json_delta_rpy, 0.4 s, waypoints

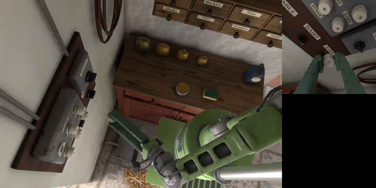R 537 76 1384, 79 -44 -42, 19 -46 86, 31. Camera 434 273 2234, 3 -36 -93, -96 -26 7

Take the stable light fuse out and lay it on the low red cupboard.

{"arm": {"position": {"x": -7.5, "y": -95.4, "z": -67.0}, "rotation": {"roll": 12.9, "pitch": 10.5, "yaw": -17.7}, "grip": 0.00}}
